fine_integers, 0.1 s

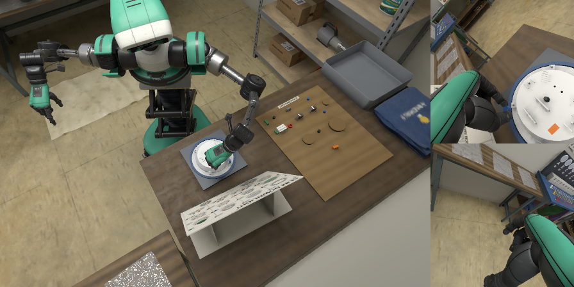R 398 -382 1013, 0 0 -100, 100 1 0, 55, tips 15 -1 125, 15 94 125, 6 43 74, -10 40 66, -22 39 60. L 587 275 902, -1 0 -100, -29 96 0, 0, tips 15 -35 125, 16 -57 127, 7 -44 65, -11 -42 57, -22 -41 52. Base. Camera 1056 301 1870, -50 -2 -87, 1 100 -3
39790,-38230,101310,22127,22272,14,5485,1501,-97,12452,1480,9441,12510,611,4335,7447,-971,4036,6603,-2156,3923,6001,58694,27539,90206,4640,-30965,-11,39,1489,-3504,12474,1575,-5665,12672,668,-4421,6461,-1051,-4211,5734,-2185,-4137,5220,0,0,0

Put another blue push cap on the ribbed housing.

39771,-38205,101337,22131,22282,22,5448,1506,-89,12454,1457,9420,12590,612,4336,7458,-973,4041,6651,-2140,3924,6013,60173,24974,87996,3224,-31191,-50,0,1590,-4559,12187,1726,-4542,12325,666,-4436,6503,-1024,-4196,5760,-2128,-4099,5245,4,-4,1
